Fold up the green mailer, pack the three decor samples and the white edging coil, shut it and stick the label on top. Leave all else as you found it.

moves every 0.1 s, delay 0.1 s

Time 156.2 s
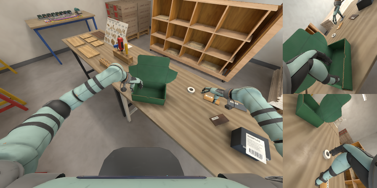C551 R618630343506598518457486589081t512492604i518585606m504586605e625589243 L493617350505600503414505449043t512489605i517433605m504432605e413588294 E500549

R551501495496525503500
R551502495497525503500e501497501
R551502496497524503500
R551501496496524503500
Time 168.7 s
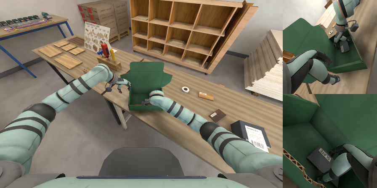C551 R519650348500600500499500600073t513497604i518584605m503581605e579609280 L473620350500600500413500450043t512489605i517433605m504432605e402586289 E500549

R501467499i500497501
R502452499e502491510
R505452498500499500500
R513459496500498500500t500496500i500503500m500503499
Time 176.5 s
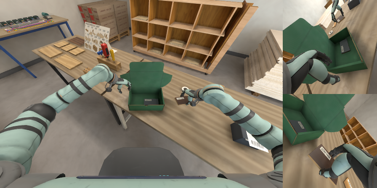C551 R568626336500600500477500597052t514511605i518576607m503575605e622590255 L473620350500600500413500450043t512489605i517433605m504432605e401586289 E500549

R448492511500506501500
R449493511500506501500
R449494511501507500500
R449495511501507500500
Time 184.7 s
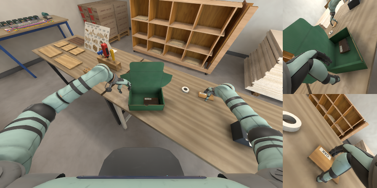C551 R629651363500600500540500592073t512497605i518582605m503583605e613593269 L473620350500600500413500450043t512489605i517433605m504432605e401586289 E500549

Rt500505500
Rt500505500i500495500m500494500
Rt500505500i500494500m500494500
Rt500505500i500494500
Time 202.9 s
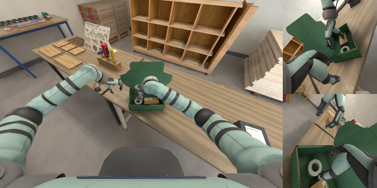C551 R496628348499600501441498581062t512504605i518577606m504579605e572600291 L459619349500600497416499445045t512490605i517432605m504431605e393583283 E500549

R510487497504500502500t500509499i500490499m500488500 L501493494491481499500t500509500
R512494497504500503500t500511500i500488500m500488500 L502493492489478498500e498495501
R513497496504500504500t500511500i500488500m500488500 L502492492488477498500e499494502
R513498496505500504500t500510500i500488500m499488500 L501491493488476498500
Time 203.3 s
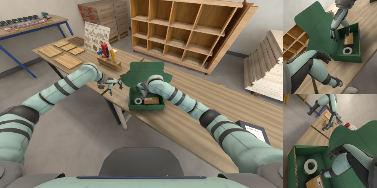C551 R500623347495600507442491581037t513515604i518564605m504565605e577600290 L460617346506598483436491424065t513499605i517422605m503421605e392581283 E500549

R512498496505500503500t500509500i500493500m499490500 L501492492488476498500
R512498496505500503500t501507498i500495499m500498499 L501493492487476498500
R513499496505500503500t500499500i500499500m500498500 L500492492487476498500
R512499496505500504500t500501500i500499500 L500492492487476498500
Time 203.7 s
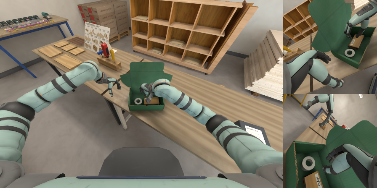C551 R505623346490598515442482580017t513525604i518554605m503555605e584602285 L460614343518593469467476409066t513500605i517422605m503421605e391576284 E500549

R512498496505500504500t501510497i500493498m500495499 L501492492487476498500
R512498496504500503500t500500501i500499500m500498500 L501492493487476498500
R511500496504500503500t500502500i500499500 L501492495486476497500
R510501497504500503500t501511496i500494498m500496498e512502490 L502492496485477496500
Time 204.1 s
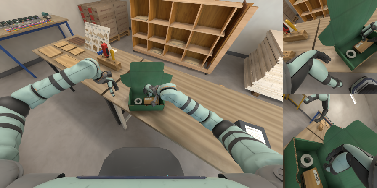C551 R510623345484596521444474578011t513528603i518551604m503552605e590604280 L461611340534585460500458409066t513500605i517422605m503421605e389571286 E500549

R509501498504500503500t500502500i500500501m500499500e511501492 L502492497484477495500
R508502498504500502500t501508498i500496499m500497499 L503492499483477495500
R507503498503500502500t499492503i500505502m500503502 L503492501482478493500
R506504498502500502500i500503501m500502501 L504492502482479492500
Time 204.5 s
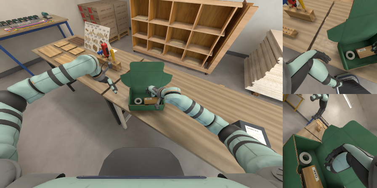C551 R514624344480594527445466576004t514533603i518549604m503550604e595605274 L463607339559568456527433431066t513500605i517422605m503421605e390565288 E500549

R506504499502501501500 L505492504481479491500
R505505500502501501500 L505492505480479489500
R504507501502500501500 L506491507480479488500
R502508501 L507492508479479487500
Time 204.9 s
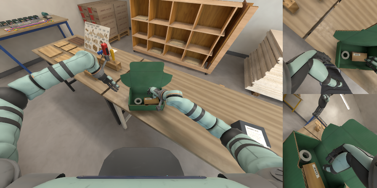C551 R516627345479593530446464576013t513526605i518552605m503552605e596606272 L465603341579547461532414461066t513500605i517422605m503421605e391564290 E500549

R501508501 L508492509479479486500e506510503
R501508501 L508492510478479484500
R501509501 L509492511478480483500
R500509501 L509491512478480483500
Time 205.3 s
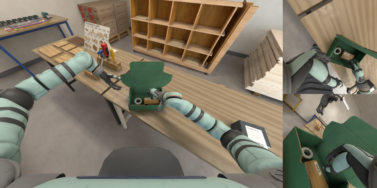C551 R516631346479593530446463576014t513526605i518552605m503552605e596607270 L469599347596516479516401501066t513500605i517422605m503421605e393567291 E500549

R500510501 L510491511478479483500
R500509501 L511491510478479484500
R500509501 L511491510478479484500
R500509501 L510491510479481484500
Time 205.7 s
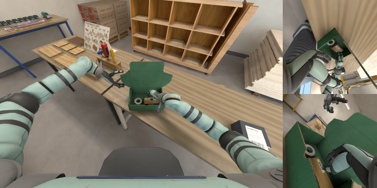C551 R516636347479593530446463576014t513526605i518552605m503552605e595609269 L474595353599488510486408535066t513500605i517422605m503421605e395572290 E500549

R501505501 L506494505487488490500
hold
hold
hold
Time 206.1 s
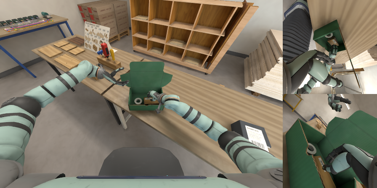C551 R516638347479593530446463576014t513526605i518552605m503552605e595609269 L476593356594480527469417546066t513500605i517422605m503421605e395575289 E500549

R501504499 L502498509
R501509499 L504498519
R501511500500500501500 L506499522
R500510499 L506499521e525505514
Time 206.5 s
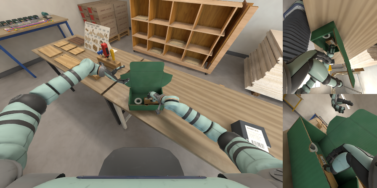C551 R516641347479593530446463576014t513526605i518552605m503552605e594610269 L477593362594480526469417546066t513500605i517422605m503421605e398575292 E500549

R500510499 L508499518
R500511499 L511499515500499500500
R500509500t499492502 L516499509e519505508
Rt499487503 L520500504
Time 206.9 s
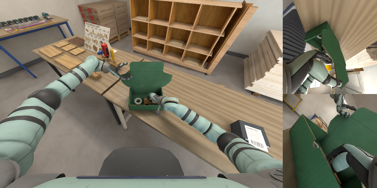C551 R516644348478593530446462575003t513536601i518552605m503552605e594611269 L481593370594480526469417546066t513500605i517422605m504421605e408576299 E500549

Rt499484504 L519500500504499500500
Rt499481505 L516500497509499500500
R500506500500500499500t498479505 L509501493516499500500
Rt498477506 L503501490522499500500
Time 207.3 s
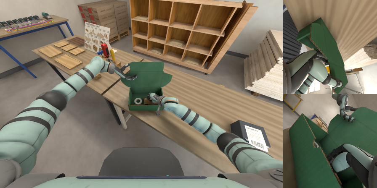C551 R516644348477593531446462575003t514537601i518552605m503552605e593611268 L489594369594476524469411533066t513500605i517422605m504421605e411581298 E500549

Rt497474506 L500502488525499500500
Rt497472505 L500503488526500500500
Rt497471505 L500505489527500501500i501500500
Rt498469504 L500506489527499500500
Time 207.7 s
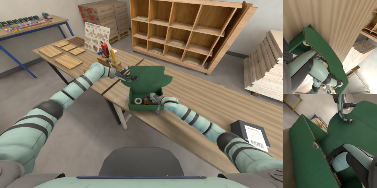C551 R516644349477592531446462575005t513535602i518552605m503552605e594611269 L489595364594469513470405496067t516501605i515422605m504421605e407589291 E500549

Rt498467504 L500508488527500500500t496498500
R501508499t498466503 L500510488527501500500t494497500i503498500
Rt498464503 L500512490527501500500t492497500i503497500
Rt498463502 L500515492527501500500t491497500i504495500
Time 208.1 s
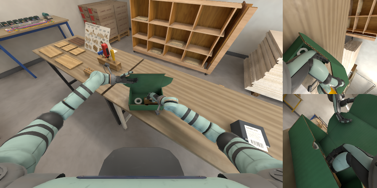C551 R516643349477592531446462575006t513534602i518552605m503552605e593611270 L489598358594467500470414460066t518501604i516425606m504421605e406598283 E500549

Rt499461502 L500519494526501501500t490497500
Rt499460502 L500522498523501501500t490497499i504494499
Rt499459501 L501524506510501500500i504495499
Rt500459501 L502525514494500499500t497495501i501498500m500501500
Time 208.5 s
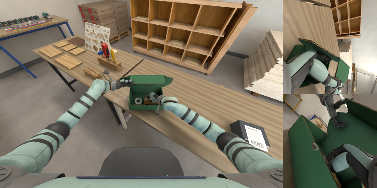C551 R516643349477592531446462575008t512532603i518552605m503552605e594611270 L489606356595470489470428437067t513502604i518422606m504421605e411606278 E500549

Rt500459500 L502523517483499499500t500491501i499502500m500502500
Rt500462500 L502519516478498499500t501492501
Rt500463499 L502511510484499499500t501492501i499502500m500502500
Rt501465499 Lt500494501m500501500
